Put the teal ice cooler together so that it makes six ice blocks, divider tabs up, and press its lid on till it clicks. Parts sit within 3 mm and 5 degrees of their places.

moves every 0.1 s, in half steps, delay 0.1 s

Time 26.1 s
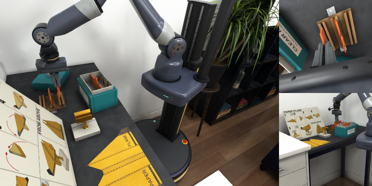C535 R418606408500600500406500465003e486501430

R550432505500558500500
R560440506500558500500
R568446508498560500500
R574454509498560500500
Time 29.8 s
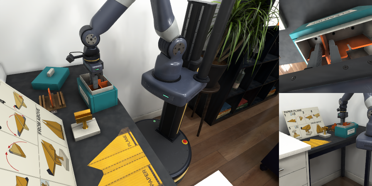C535 R458607412500600500444500583019e508483434

hold
hold
hold
hold
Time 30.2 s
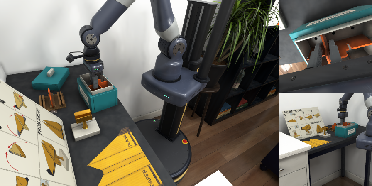C535 R458607412500600500444500583019e508483434

R502486500
R500470500
R498448502500494500500
R494434501500484500500
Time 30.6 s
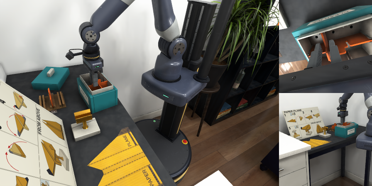C535 R458603412500600500443500582019e510482435

R470444497500466500500
R445462490500448500500
R429488488500442500500
R425506487500442500500
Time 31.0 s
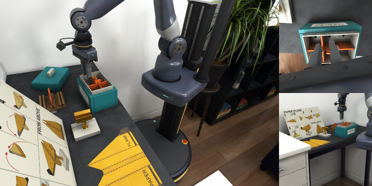C535 R452593411500600500425500566019e513481436

R425516489500442500500
R425522489500442500500
R427524487500442500500
R427528487500442502500
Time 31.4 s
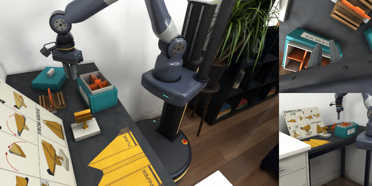C535 R433596408501600500403501523019e500488433

R427530487500442502500
R431530488500442502500
R431532490500442502500
R435530491500446502500
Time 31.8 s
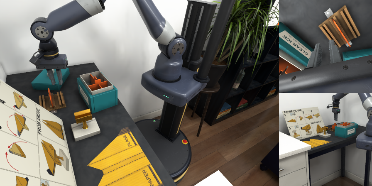C535 R418603405501600500402501479019e487499430

R452522494500458502500
R470514495500472502500
R486506498500488500500
R496502499500496500500
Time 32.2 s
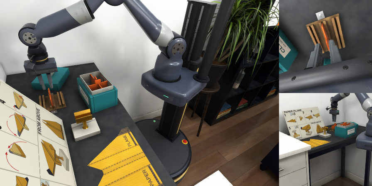C535 R408608403500600500412500453019e479509428

hold
hold
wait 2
R502496500
R504496501
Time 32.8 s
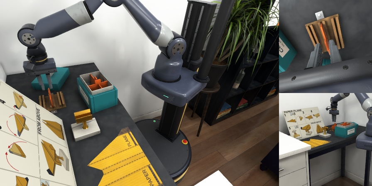C535 R408608403501600500412501453019e478510428

hold
hold
hold
R502510500
R502524498
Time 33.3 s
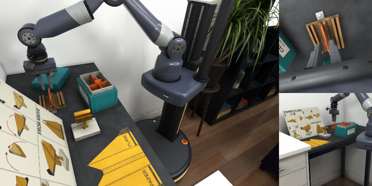C535 R408608403501600500412500453019e479509428

R502540498
R502548500
R502542500
R502530500500500502481
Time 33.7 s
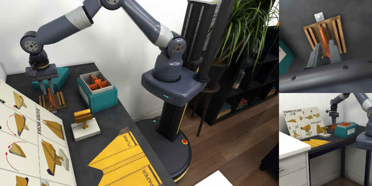C535 R408616403501600500412501453019e476513427

R502516500
R502506502
hold
hold
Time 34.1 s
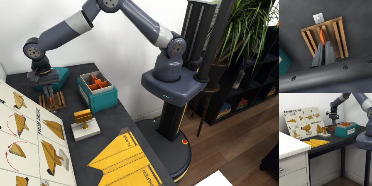C535 R408620403500600500412500453004e475515426

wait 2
R502488500
R502472500
R502444500500506500500
R506424503500514500500
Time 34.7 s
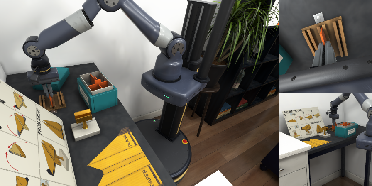C535 R408618403500600500412500453003e476514426

R515416507500532500500
R526420513500550500500
R541426519500560500500
R554438526498560498500
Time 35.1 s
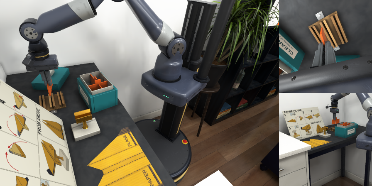C535 R411601404500600500403500474003e483504429

R564448529498558498500
R569456532500558500500
R573464533500558500500
R573472533500558498500
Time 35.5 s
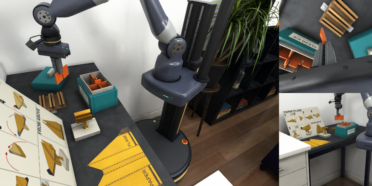C535 R422591409500600499401500514003e496491434

R575478535500558498500
R577486536500558500500
R575494533500558500500
R570502530500554498500
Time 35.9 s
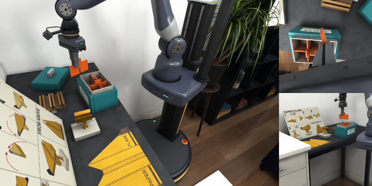C535 R441585418500600500420500560003e510481439

R551512523500540498500
R528516513500524498500
R511512506500512500500
R502504502500504500500
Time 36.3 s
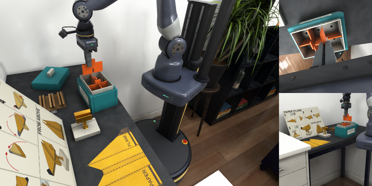C535 R452587423500600500442500581003e517478442

hold
R500498500
R500500500
R498510500
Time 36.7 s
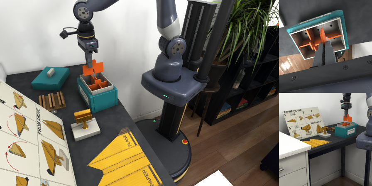C535 R452587423500600500444500583003e517478442

R498520500
R498526500
R498526500
R500526500
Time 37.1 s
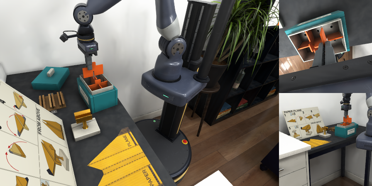C535 R451590423500600500443500582003e514479441

R502526500
R500532500
R500538500
R500540500
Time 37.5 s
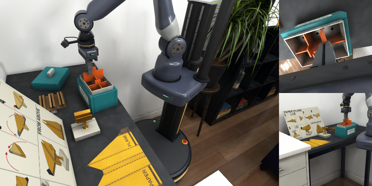C535 R451597423500600500443500582003e511481440

R500540500
R500532500
R500520500500500500516
R500508500
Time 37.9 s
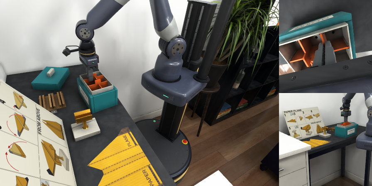C535 R451606423500600500443500583003e505484439

hold
hold
hold
R502488500
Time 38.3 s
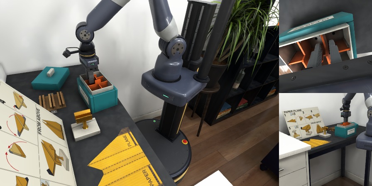C535 R451607423500600500443500582019e504484438

R502472502
R500448502500496500500
R493430505500490500517
R470428519500480500500
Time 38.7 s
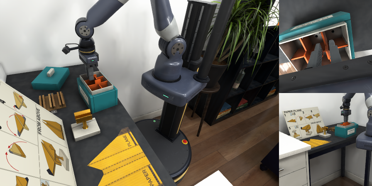C535 R451601423500600500443500582019e508482440

R443442535500470500500
R423472543500464498500
R414496548500464498500
R410512551500464500500
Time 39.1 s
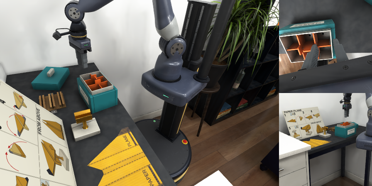C535 R443589428500600500430500571036e508482443

R412520552500464502500
R414526550500464502500
R414530548500464502500
R414532548502464502500
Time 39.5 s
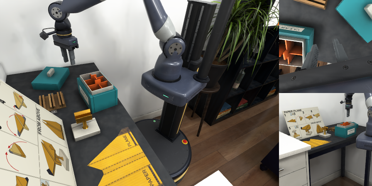C535 R421593439501600499411501546036e493491446

R416534548502464502500
R416536548500464500500
R419538547500464500500
R426536542500468502500
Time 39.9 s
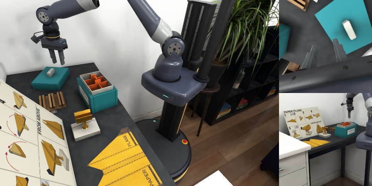C535 R402601450501600499402501521036e478506451

R437532538500472502500
R455524527500480502500
R475512514502488502500
R491502507
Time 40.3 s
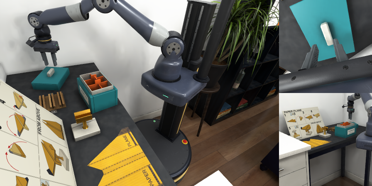C535 R388608458501600499400501500036e467522455

hold
R502498500
hold
R500500498
R502508490
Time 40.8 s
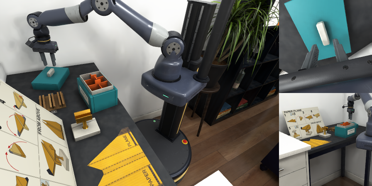C535 R386609459500600500400500497036e466523455

R503518482
R503534480498498500500
R503546484
R501544492
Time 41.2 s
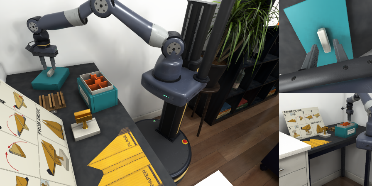C535 R386615455501600499400501496036e466525454

R501532496500500502464
R502518500
R502506500
R502500500
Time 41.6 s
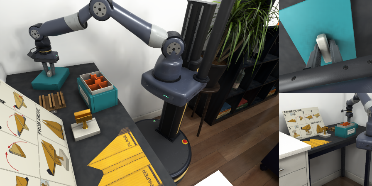C535 R386621454500600499400500496018e464529453

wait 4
R502500498
hold
hold
R502488500
R502474498500498500500
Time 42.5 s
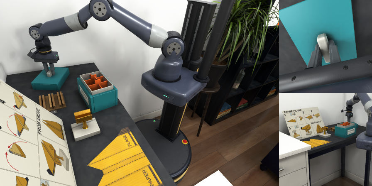C535 R386621454500600499400500496017e464529453

R507446497500492500500
R516424493502486500500
R531412483502482500500
R543412473500478500500
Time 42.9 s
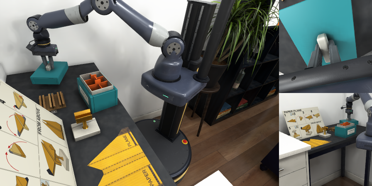C535 R389609453500600500401500489017e467522453

R556418467498478500500
R568428461500478500500
R577440455500478500500
R582450451500480500500
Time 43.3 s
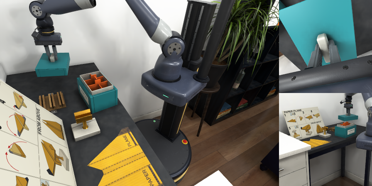C535 R401593445500600500404500472017e478505449

R584458452500480498500
R584466450500478498500
R589474446500478500500
R586482448498480500500
